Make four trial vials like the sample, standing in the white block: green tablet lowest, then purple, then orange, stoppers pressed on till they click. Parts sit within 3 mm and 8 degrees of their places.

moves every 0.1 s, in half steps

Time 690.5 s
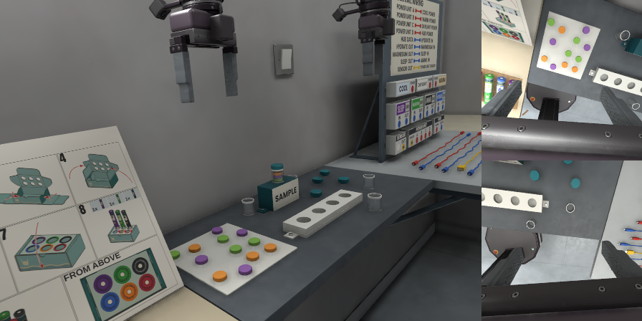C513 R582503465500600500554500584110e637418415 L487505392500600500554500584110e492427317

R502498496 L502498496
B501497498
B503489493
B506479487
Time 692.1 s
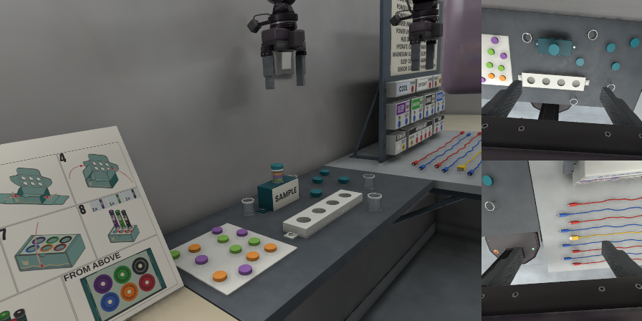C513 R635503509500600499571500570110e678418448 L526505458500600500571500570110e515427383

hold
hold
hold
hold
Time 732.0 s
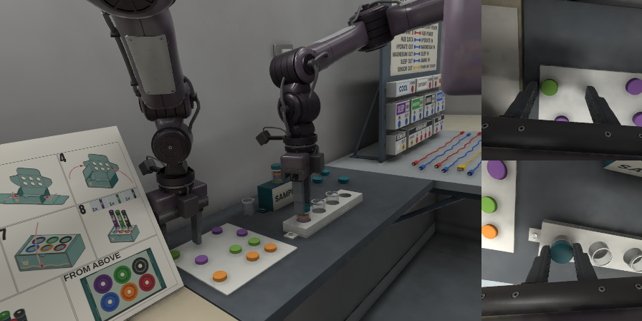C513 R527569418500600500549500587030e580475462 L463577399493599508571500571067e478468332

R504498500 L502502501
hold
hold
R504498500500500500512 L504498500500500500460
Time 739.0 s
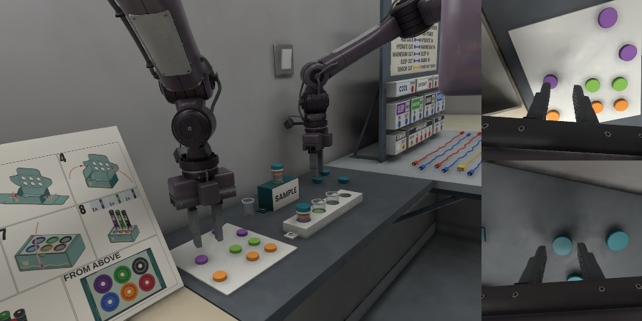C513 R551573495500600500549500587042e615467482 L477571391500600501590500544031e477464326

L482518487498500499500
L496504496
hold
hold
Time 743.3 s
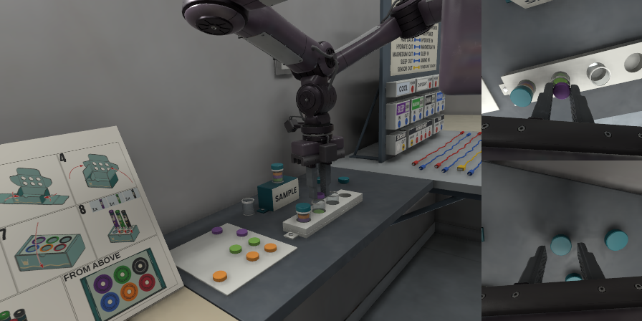C513 R552573495500600500549500587042e615467482 L538566429500600500590500544023e494468377

hold
hold
hold
hold
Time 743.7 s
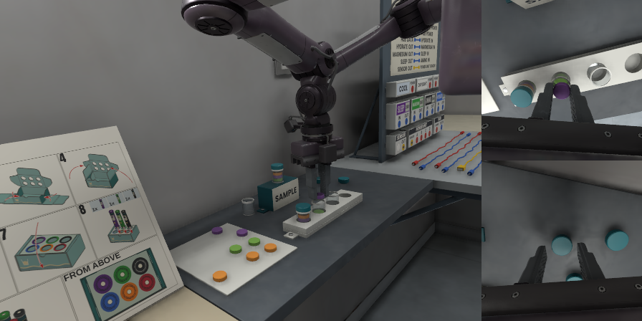C513 R551573495500600500549500587042e615467482 L538566429500600500590500544023e494468377

hold
L498500495
hold
hold
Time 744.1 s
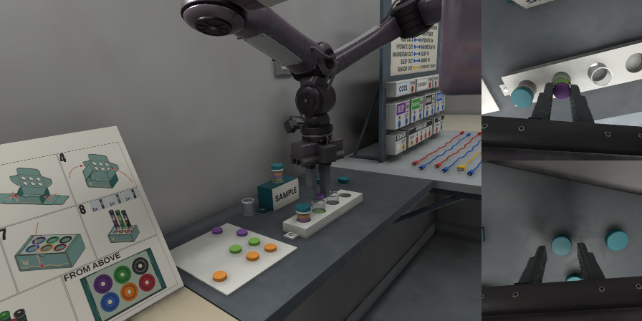C513 R551573495500600500549500587042e615467482 L537567428500600500590500544023e494468377

hold
L499504497
L499510497
L499510497
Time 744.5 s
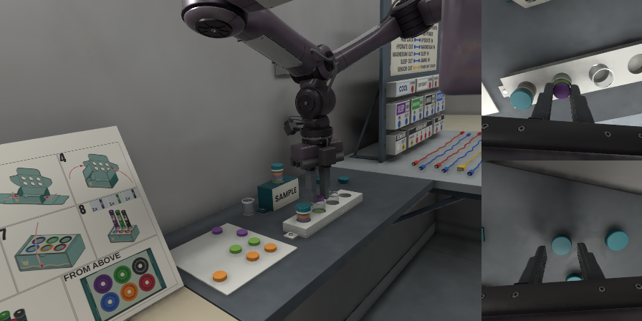C513 R551573495500600500549500587042e615467482 L537568428500600500590500544023e494469377

L499506497500500500508
hold
hold
hold
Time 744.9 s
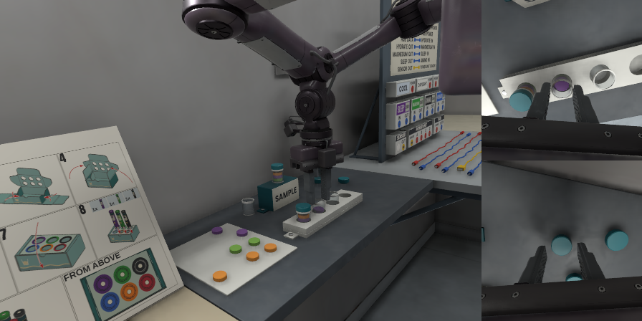C513 R551573495500600500549500587042e615467482 L537569428500600500590500544031e494470377

L500494496
L494476490
L485460481
L465462462
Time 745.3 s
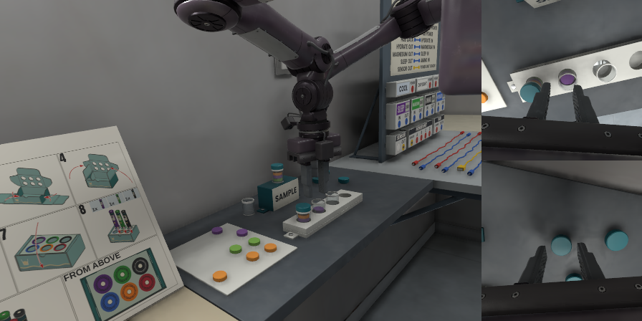C513 R551573495500600500549500587042e615467482 L535563426500600500590500544031e492467374

L446474442e458476437
L437490433e457482425
L437502433e462496423
L437512433e470498425
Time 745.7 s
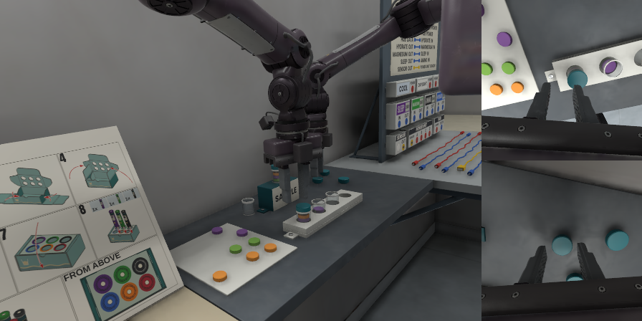C513 R551573495500600500549500587042e615467482 L520562412500600500590500544031e483464358

L439518434
L441520435
L441524435
L440530437
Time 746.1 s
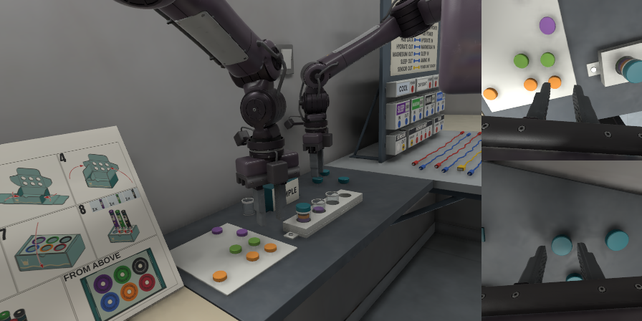C513 R551573495500600500549500587042e615467482 L507567398500600500590500544031e478464340

L444532438e495504437
L458530454
L474526471
L489516486
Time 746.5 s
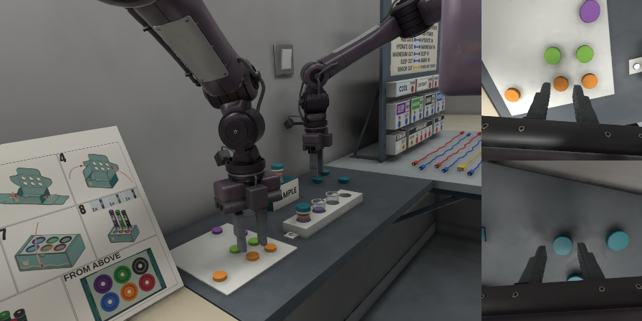C513 R551573495500600500549500587042e615467482 L498573389500600500590500544031e477466329

hold
hold
hold
hold
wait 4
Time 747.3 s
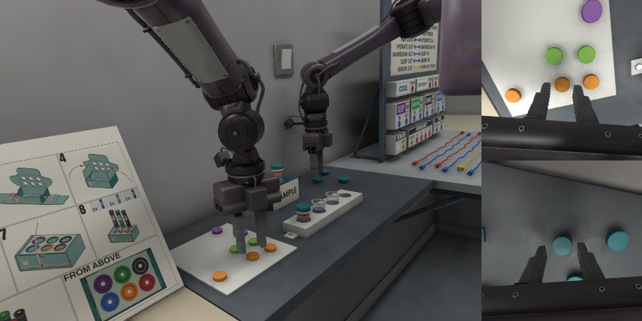C513 R551573495500600500549500587042e615467482 L498574389500600500590500544031e477466329

L503512499
L503524499
L503522499
L502512501
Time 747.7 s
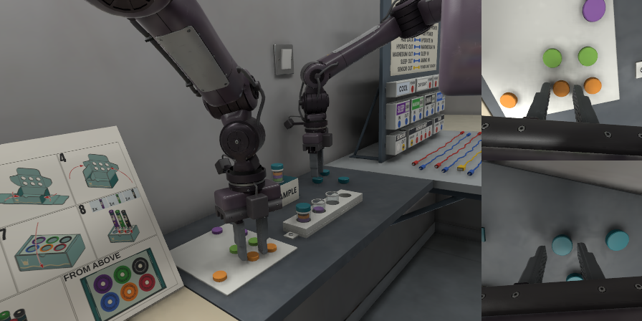C513 R551573495500600500549500587042e615467482 L498578389500600500590500544031e477468330

hold
hold
L501498498500500500489
hold
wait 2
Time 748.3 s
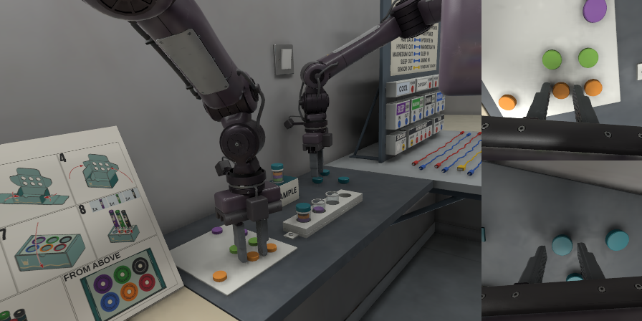C513 R551573495500600500549500587042e615467482 L498578389500600500590500544031e478468330

hold
hold
L503496499
L509476504
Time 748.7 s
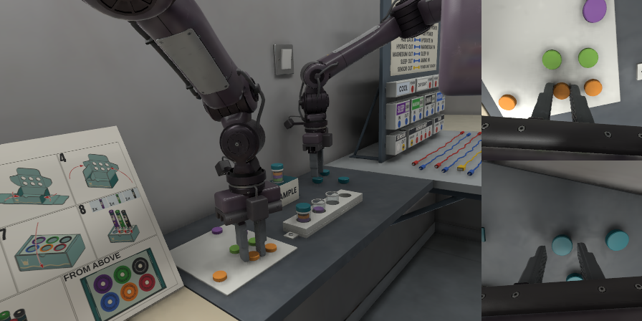C513 R551573495500600500549500587042e615467482 L498578389500600500590500544023e478468330

L516456513
L533450532
Re492502498 L551452550e502482559
L560460559e505486576
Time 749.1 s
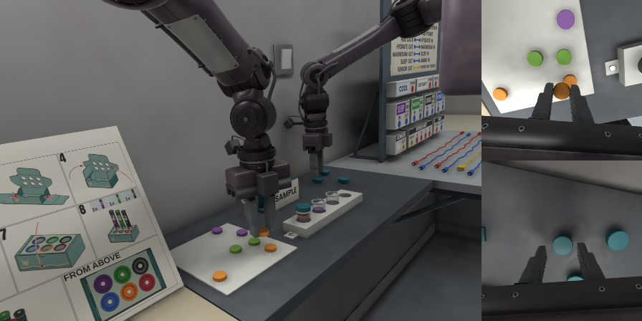C513 R551573495501600500549500587042e615467482 L505568396500600500590500544023e478465337

L563470563e511494581
L564478563e516498584
L564484563e522502585
L565490562e530506584
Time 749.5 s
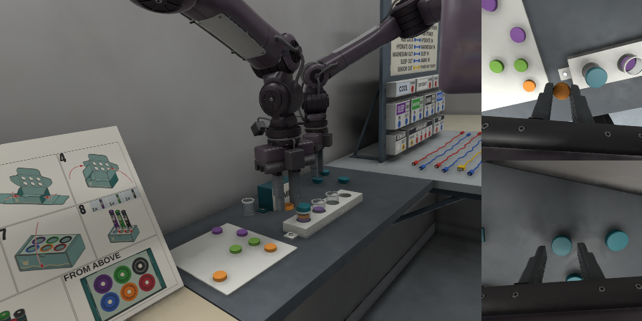C513 R551574495500600500549500587042e615467482 L519563410500600500590500544023e482464355

L566492564e536506585
L566498564e540512580
L562508560e544516573
L546518543e535516551
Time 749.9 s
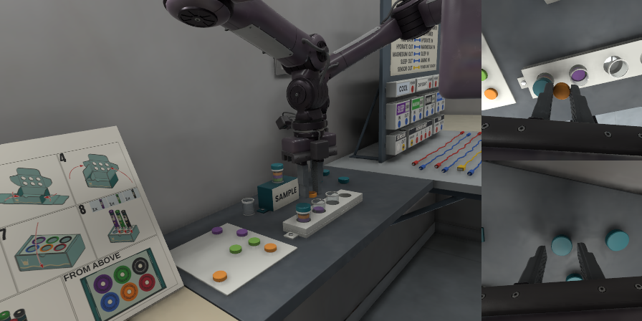C513 R551574495500600500549500587042e615468482 L532563423500600499590501544023e491466373

L527522527
L511516510
L503504499
hold
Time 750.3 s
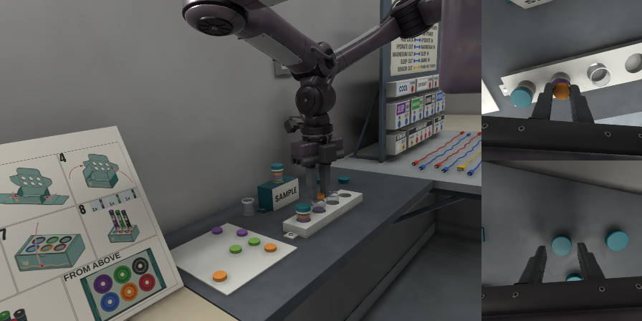C513 R551574495500600500549500587042e615467482 L538567429500600499590500544023e494468377

hold
hold
hold
hold
L498498495
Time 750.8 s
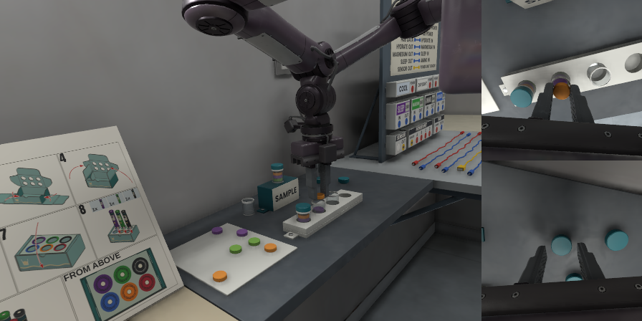C513 R551573495500600500549500587042e615467482 L538566429500600500590500544023e494468377

hold
L499500497
hold
hold
L499504497
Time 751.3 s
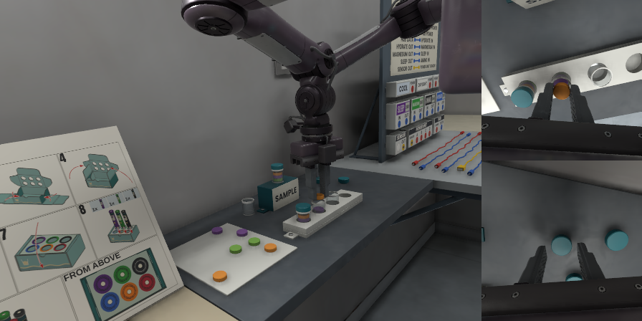C513 R551573495500600500549500587042e615467482 L537567428500600500590500544023e494468377

L498510499
L498510499
L501506498500500500508
L502502496
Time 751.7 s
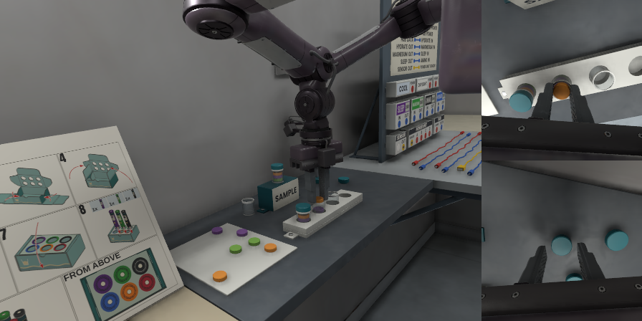C513 R551573495500600500549500587042e615467482 L537569429500600500590500544023e494470377

hold
hold
hold
hold
L499494497
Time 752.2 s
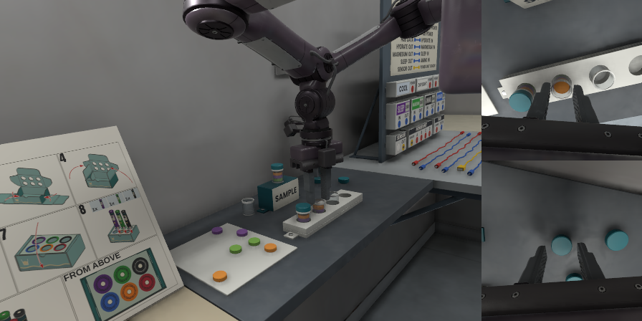C513 R551573495500600500549500587042e615467482 L537569429500600499590500544031e494470377

L493476492
L481458484
L458462468
L436476453
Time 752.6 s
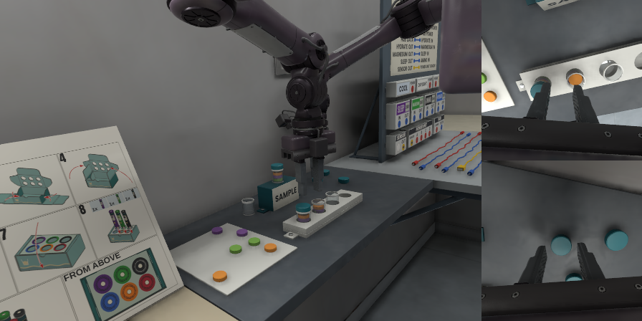C513 R552573495500600500549500587042e615467482 L530562424500600500590500544031e490466372

Re492502498 L426494447e461484431
L424510446e464490433
L426520447e469500433
L428526446e475506434
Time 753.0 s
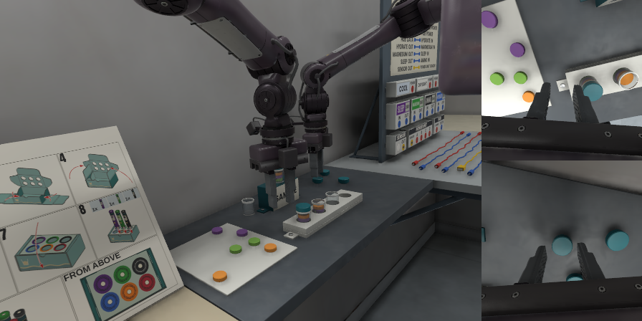C513 R551573495500600500549500587042e615467482 L513564413500600500590500544031e482464356

L430532447
L435536452
L452536462
L470530476
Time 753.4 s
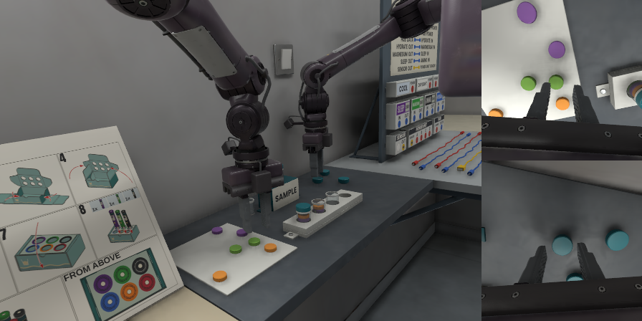C513 R551573495500600500549500587042e615467482 L500572404500600500590500544031e479467344

L486518488
hold
hold
hold
hold
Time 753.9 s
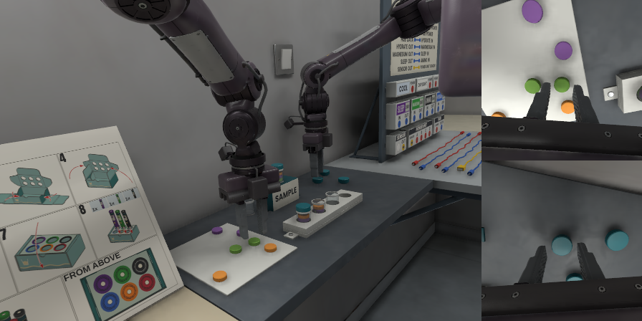C513 R551573495500600500549500587042e615467482 L499574403500600500590500544031e479468342

hold
hold
L502498501
hold
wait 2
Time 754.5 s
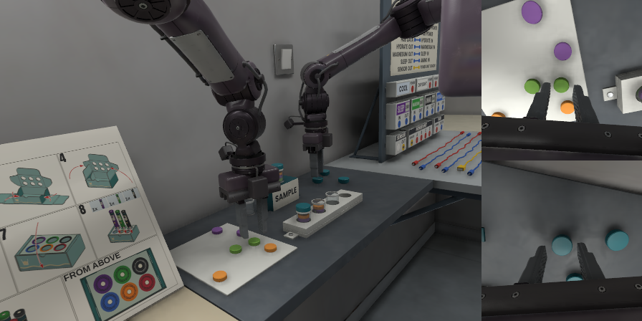C513 R551573495500600500549500587042e615467482 L499574403500600500590500544031e479468343

L501512498e501500507
L501524498
L503522499
L504512497
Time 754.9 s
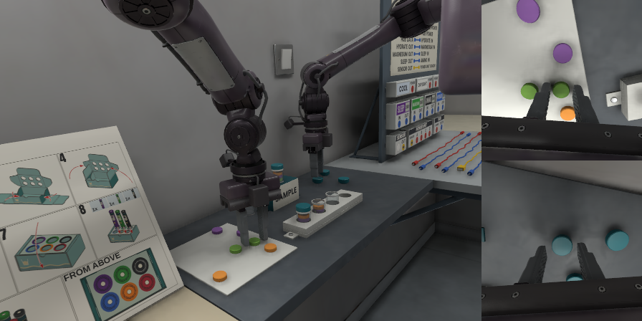C513 R551573495500600500549500587042e615467482 L499578403500600499590500544031e479469344

L501504498
hold
hold
L501498498502500501489
hold
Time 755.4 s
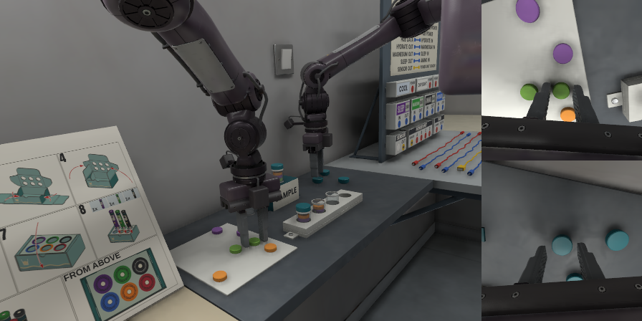C513 R551573495500600500549500587042e615467482 L499578403500600500590500544031e479469344

hold
hold
L503494499
L509472504
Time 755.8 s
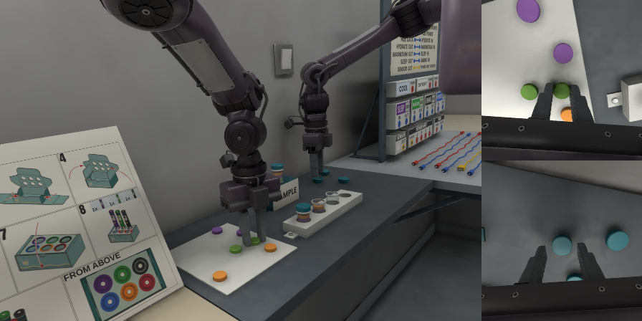C513 R551573495500600500549500587042e615467482 L499578403500600500590500544023e479469344

L517450511
L538442526
L560444541e510478552
L572456552e519484570
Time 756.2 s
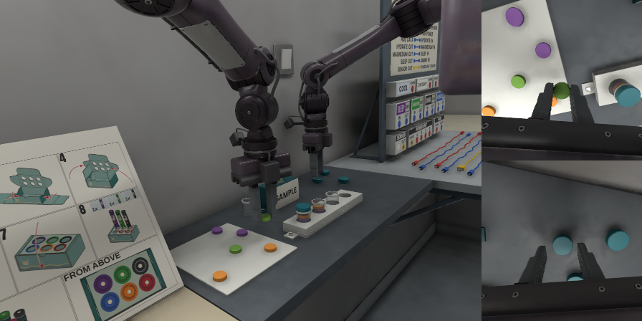C513 R551573495500600500549500587042e615467482 L505568408500600501590500544023e480465349

L579468557e523494579
L581480558e529502581
L581488558e537504583
L582494559
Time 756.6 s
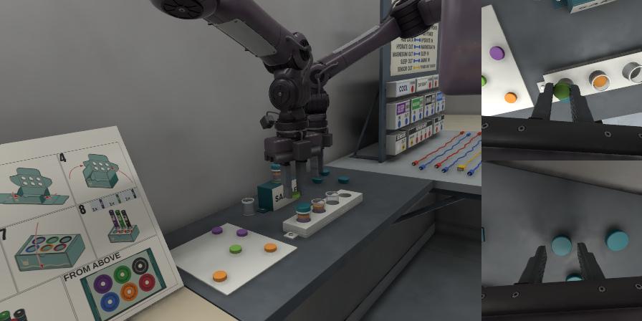C513 R551574495500600500549500587042e615467482 L525562422499600500590500544023e487464366

L582496559
L581504558501500498500
L576514554
L558522540e550514552
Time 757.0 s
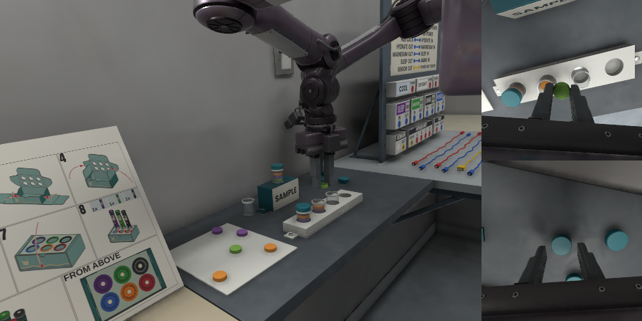C513 R551573495500600500549500587042e615467482 L543563436500600500590500544023e499468383

L536524522e535512533
L513514509
L503504499
hold
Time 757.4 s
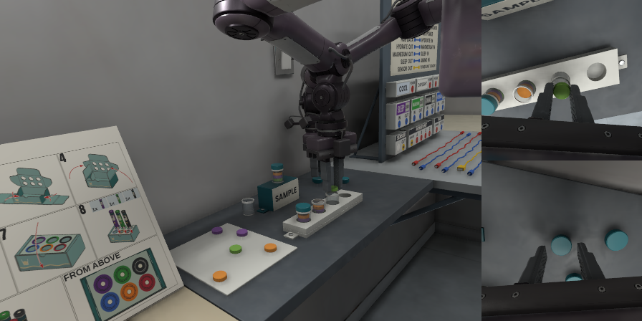C513 R551573495500600500549500587042e615468482 L548566439500600500590500544023e504470387

hold
hold
hold
R502514496 L499506497
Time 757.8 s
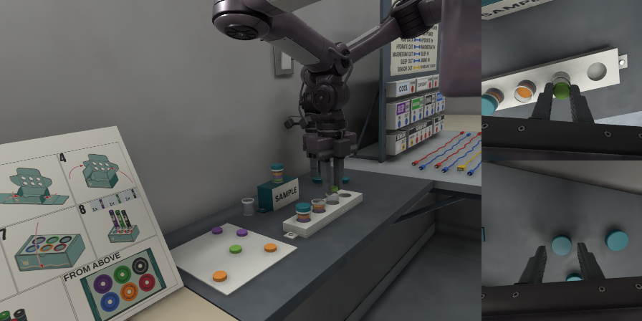C513 R551573495500600500549500587042e615468482 L548566439500600500590500544023e504470387

R500530496 L499512497
R499524497 L499510497
R499512497 L499504497
hold
